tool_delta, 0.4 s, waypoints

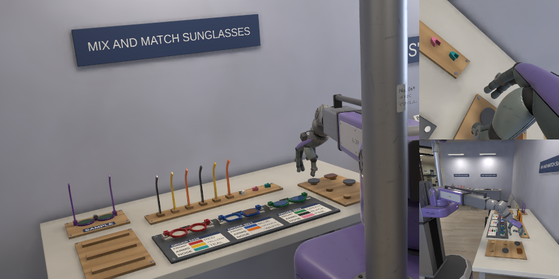R 288 471 1427, 1 100 0, -41 1 91, 51, tips 15 14 122, 24 81 123, 6 80 123, -8 31 78, -18 32 70. Base. Camera 534, -2 22 97, 99 10 0

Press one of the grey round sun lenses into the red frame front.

R460516524499500500499t500500500i500500500m500500500r499501499l500500500
